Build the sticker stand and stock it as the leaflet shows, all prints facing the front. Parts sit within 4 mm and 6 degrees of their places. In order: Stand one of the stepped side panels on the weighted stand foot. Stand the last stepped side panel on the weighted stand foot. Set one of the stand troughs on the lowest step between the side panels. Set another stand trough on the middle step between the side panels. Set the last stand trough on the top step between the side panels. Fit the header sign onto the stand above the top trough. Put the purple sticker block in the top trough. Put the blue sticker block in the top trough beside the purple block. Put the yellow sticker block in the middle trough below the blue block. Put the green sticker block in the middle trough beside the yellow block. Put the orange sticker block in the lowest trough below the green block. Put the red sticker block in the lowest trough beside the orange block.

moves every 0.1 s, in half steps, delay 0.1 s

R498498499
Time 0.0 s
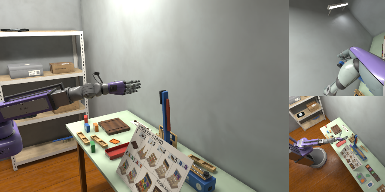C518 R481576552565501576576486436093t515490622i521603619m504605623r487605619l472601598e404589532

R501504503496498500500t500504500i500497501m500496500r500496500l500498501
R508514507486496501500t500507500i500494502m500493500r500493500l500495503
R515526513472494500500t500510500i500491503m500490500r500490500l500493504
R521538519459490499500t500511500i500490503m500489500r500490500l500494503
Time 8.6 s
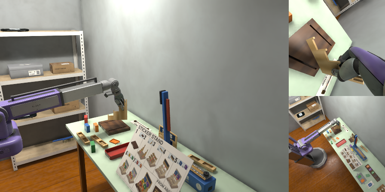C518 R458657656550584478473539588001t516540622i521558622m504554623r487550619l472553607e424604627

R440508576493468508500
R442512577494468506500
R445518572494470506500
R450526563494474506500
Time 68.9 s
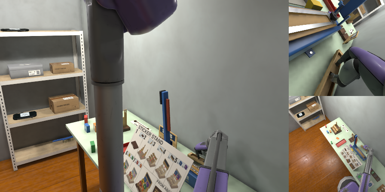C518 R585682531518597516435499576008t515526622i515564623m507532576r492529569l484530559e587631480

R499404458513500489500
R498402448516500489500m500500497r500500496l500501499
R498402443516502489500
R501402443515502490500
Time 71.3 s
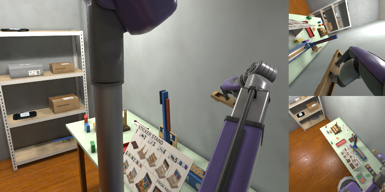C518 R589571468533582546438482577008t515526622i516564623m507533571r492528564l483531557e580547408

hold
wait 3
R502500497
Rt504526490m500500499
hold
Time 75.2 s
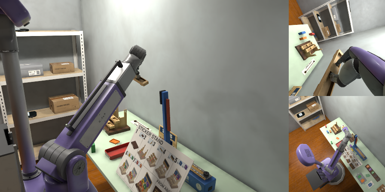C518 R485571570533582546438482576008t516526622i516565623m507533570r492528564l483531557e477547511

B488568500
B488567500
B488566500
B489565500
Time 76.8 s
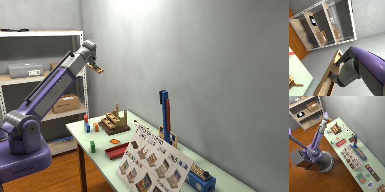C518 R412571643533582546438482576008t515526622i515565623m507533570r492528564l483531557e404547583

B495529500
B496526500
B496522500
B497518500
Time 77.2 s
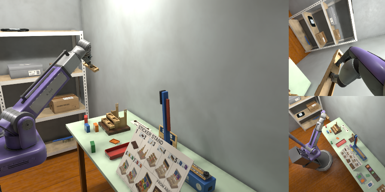C518 R402571652533582546438482576008t514526622i515565623m507533570r492528564l483531557e394547592

B498514500
B498511501
B498507501
hold
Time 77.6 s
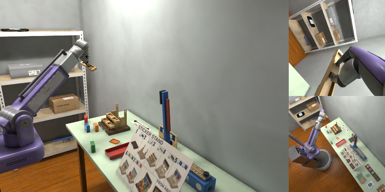C518 R397571657533582546438482576008t514526622i516565623m507533570r492528564l483531557e389547597

hold
hold
hold
hold
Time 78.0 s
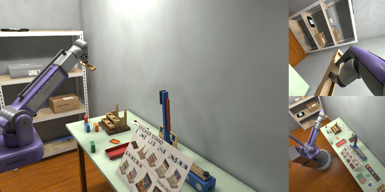C518 R396571657533582546438482576008t514526622i516565623m507533570r492528564l483531557e388547598

R509514496
R522532494497502501500t504524491
R538556495495504501500
R550576495493504503500
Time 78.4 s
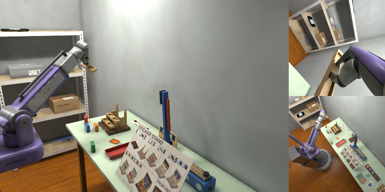C518 R398575657533583545438482577008t514526622i516565623m507533570r492528564l483531557e390550598

R555588493491504504500
R555592493491504504500
R555590493492504502500
R558592493492504502500
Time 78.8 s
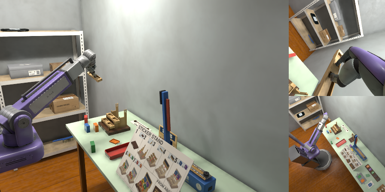C518 R409593656532586540441485579008t516526622i516565623m507533570r492528564l483531557e399563599

R558592493492504502500
R557592494491504504500
R559592495491504504500
R559590495489506503500
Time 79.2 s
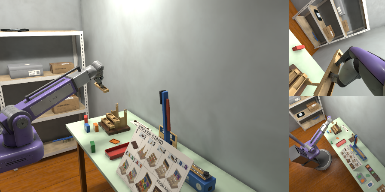C518 R421613656531589533443489581008t516526622i516565623m507533570r492528564l483531557e409578600

R555592493488506504500
R554594495487504506500
R558592500487504506500
R560588505488504509500
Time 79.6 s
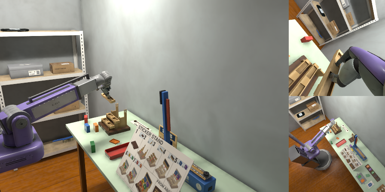C518 R435637655527593524446494584008t516526622i516565623m507533570r492528564l483531557e423596605

R559584510487504511500
R556578512487504511500
R536564510490504508500
R519546504495502504500
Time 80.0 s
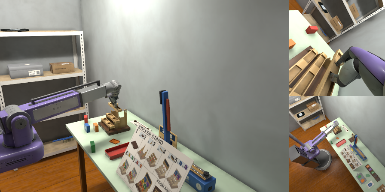C518 R446653657521597515449498586008t516526622i516565623m507533570r492528564l483531557e434606610

R505522499
hold
hold
hold
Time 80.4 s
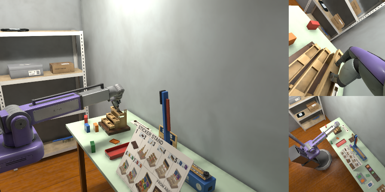C518 R448660658520597512450499586008t516526622i516565623m507533570r492528564l483531557e437611612

hold
hold
hold
R499496497
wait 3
R500498500
R503500502497500501500
R508502502497498501500
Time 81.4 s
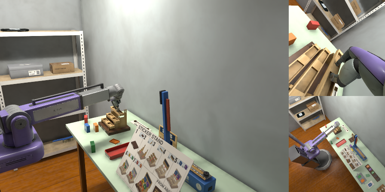C518 R448659658520597513450499586008t516526622i516565623m507533570r492528564l483531557e437611612

R508504502
R504506500
R503508499
R501508498
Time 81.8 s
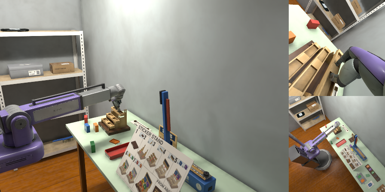C518 R450661659519597511449500586008t516526622i516565623m507533570r492528564l483531557e439612614

R499508497
R498508496
R498510496
R498510496
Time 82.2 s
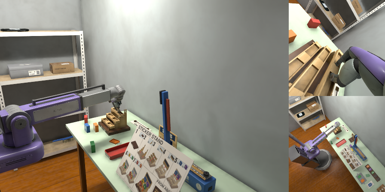C518 R450663659519597511449500586008t516526622i516565623m507533570r492528564l483531557e439614614

R498506496
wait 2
Rt501520493i503479494
R499498497t500508498i501492498r500500499l500500501
Rt500499500i500501500r500500499l501500500
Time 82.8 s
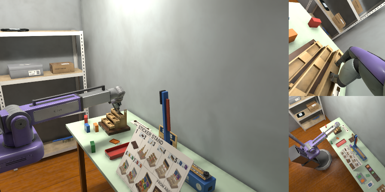C518 R449664658519597511449500586008t515526622i515565623m507533570r492528564l483531557e438615614

Rr499500500l501500500
Rr499500500l501500500
Rt500499500i500501500r500500499l500500501
Rt501498500i500502500r501500500
Rt501494499i500507500m500500503r500500503l500500502
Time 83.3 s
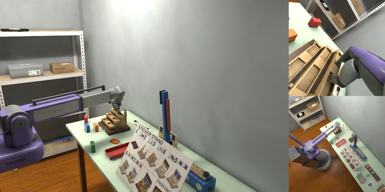C518 R449664658519597511449500586012t515523622i515568623m507533570r492528565l483531557e438615614

Rm500501510r499501506l500500505
Rt500497500i500504500m500501507r499500506l499501510
Rt500501500m499503511r499502508l499501507
Rt500503500
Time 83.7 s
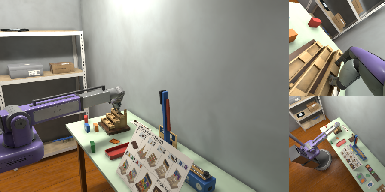C518 R449664658519597511449500586020t515518622i515573623m507533578r492529571l482531563e438615614

Rm499502507r500502505l500501502
R499492497m500501503l500501505
R499476497m500501503r500501502
R503456495
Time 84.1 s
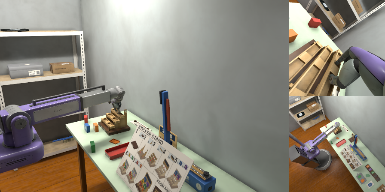C518 R449664658519597511449500586018t516521621i515573623m506536585r492531577l482532568e438615614

R512432488499508495500
R524420479499516490500l500500501
R538432467500524484500
R550452460498530480500
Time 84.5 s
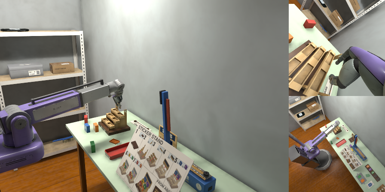C518 R453650656525596509456503590019t516521621i515573623m506536587r491531578l482532570e438604612

R557468455498534480500
R564480452499536483500
R569490450499536486500
R575498449498538487500
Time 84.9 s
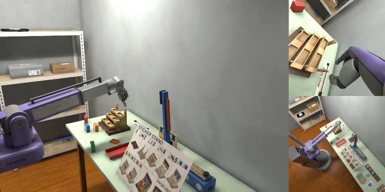C518 R468644645539592499483509598018t516521621i515573623m506536587r491531578l482532570e438597603

R577504448498538487500
R580508448499538490500
R583510447498538492500
R583510447500538493500
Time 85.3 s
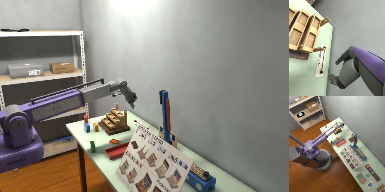C518 R483645635543590488508510599018t516521621i515573623m506536587r491531578l482532570e442599599

R582512449500538493500
R583514447500538496500
R583516447499538497500
R584518445499538497500
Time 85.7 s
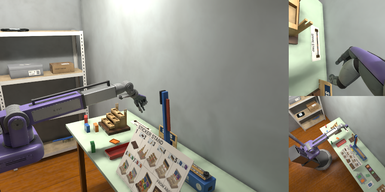C518 R501648624541588476535509593018t516521621i515573623m506536587r491531578l482532570e451601596

R584518445501538498500
R586520446503538499500
R587522445503538499500
R586524446503538499500
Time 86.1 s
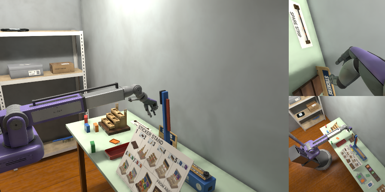C518 R519652613533589467559508580018t516521621i515573623m506536587r491531578l482532570e465605593

R583526447504536500500
R575532449504530500500
R553536457502520501500
R528532473500510500500
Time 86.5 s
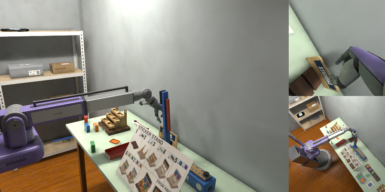C518 R535658602523590463576507564018t516521621i515573623m506536587r491531578l482532570e480610590

R511518486
hold
hold
hold
hold
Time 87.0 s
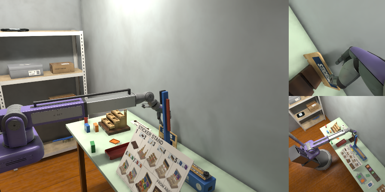C518 R538662599522590462578507562018t516521621i515573623m506536587r491531578l482532570e484613588

hold
R497500501
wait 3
Rt499499501i500502500m500501501
Rt499492502i501510500m499506510r499501506l500501502
Rt499481503i502520499m498522528r498513528l498506516
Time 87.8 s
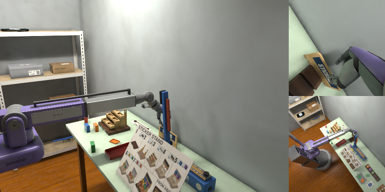C518 R537662600523590462578507562019t516521622i515574623m506536587r491531578l482532570e484614588

Rt500475500i502525496m498549534r495543542l494526532
Rt500477498i505520496m499560524r498560535l490552530
Rt500485498m500547510r499557515l490559514
Rr500531502l495541500
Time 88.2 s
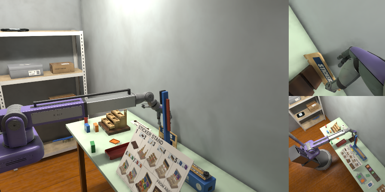C518 R537662600523590462578507562077t515497623i518599620m504580622r488567620l476556601e484614588

Rm500509499r500515498l500521494
Rm500502499r500508498l501506497
R499500497t500504499i500497501m500497499r500501498l501496502
R500504496t500508500i500493502m500492500r500495499l501492504
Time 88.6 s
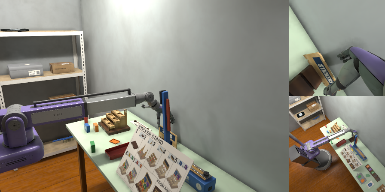C518 R537662600523590462578507562093t515490622i521603619m504605623r488601621l472598600e484614588

R503506495t500510500i500491503m500490501r500491499l501494503
R503506495t500511500i500490502m500489500r500490500l500494502
R503508495t500511500i500491502m500489500r500489500l500494502
R501508494t500511500i500491501m500489500r500489500l500491503
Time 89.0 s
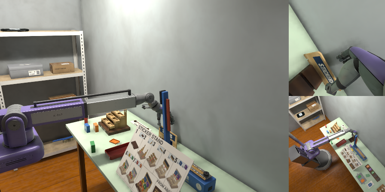C518 R538664599522590462578507562076t515502622i521592622m504592623r488592620l472589604e484615587

R501508494502500501500t500510500i500490501m500489500r500489500
R501508494t500508500i500489500m500489500r500490500l500493502
R501508494t500506500i500489500m500489500r500489500l500492501
R500508496t500506500i500490500m500489500r500489500l500490501
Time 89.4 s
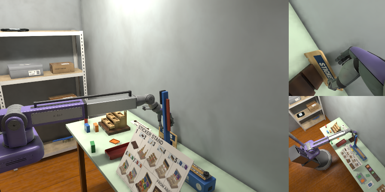C518 R539666598522590463578507562054t515512622i521582623m504580623r488580620l472581607e485617587

R501508494t500506500i500490500m500495500r500494500l500495501
R501508494t500507500i500494500m500495500r500495500l500495500
R501508494t500508500i500495500m500496500r500497500l500496500
R501508494501500498500t500505500
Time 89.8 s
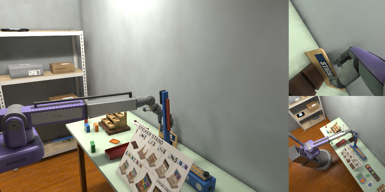C518 R539668597522590463578507562036t515520622i521570623m504571623r488570620l472573608e486619586

R503508495t500505500
R503508495t500503499i500498500m500498500
R501508494t501509498i500495499m500497499
R501506494t500502500i500499500m499500500
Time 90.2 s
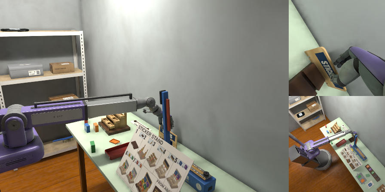C518 R540670596523590463578506562026t515526622i521567623m504567623r488568620l472569608e486621585

R501508494i500501500
R500508496m500502500
R500508496
R501508494i500501500
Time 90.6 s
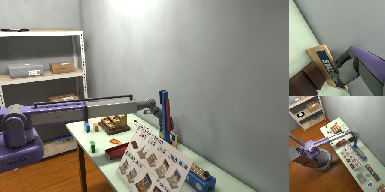C518 R540672595523590463578506562023t515528622i521566623m504567623r488568620l472569608e486623584

R501508494
R500508496t500501500i500499500r500499500l501498500
R500508496t500505500i500496500m500497500r500495500l501495500
R501506494t500506500i500495500m500496501r500494500l500494500
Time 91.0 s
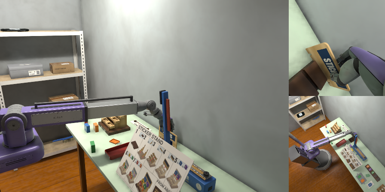C518 R541674595523590463578506562024t515528622i521567623m504567623r488568620l472569608e487625583

R500504496t500505500i500494499m500496500r500494500l500495500
Rt500505500i500495499m500495500r500494500l500496500
Rt500504500m500494500r500494500l500497500
Rt500504500i500499500r500494500l500496500
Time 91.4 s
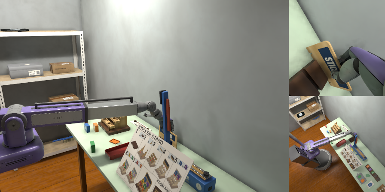C518 R541676594523590463578506562012t515534622i521560622m504563623r488561620l472562608e487626583

Rt500505500m500495500r500494500l500496500
Rt500505500m500494500r500495500l500496500
Rt500505500i500497500l500496499
Rt500500499i500495499m500499500r500499499l500496499
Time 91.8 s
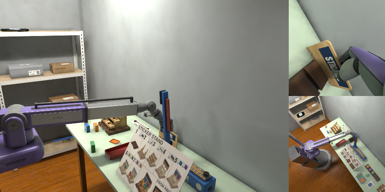C518 R541676594523590463578506562004t515539623i521559622m504556623r488554620l472558608e487626583

hold
R499498497t500508497i500499500m500497499r500498499l500497500
Rt501517494i499496499m500494498
Rt502523491i499493498m500493497
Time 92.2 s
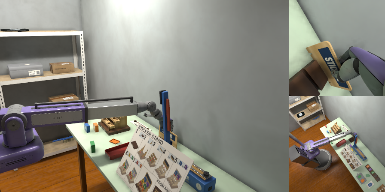C518 R541676594523590463578506562003t515538622i521557622m504555623r488553619l472554607e487626583

Rt502522490i499491497m500493496r500497499
R498488499m501492496r500496498
R498474499i500490497
R497456501t502520491
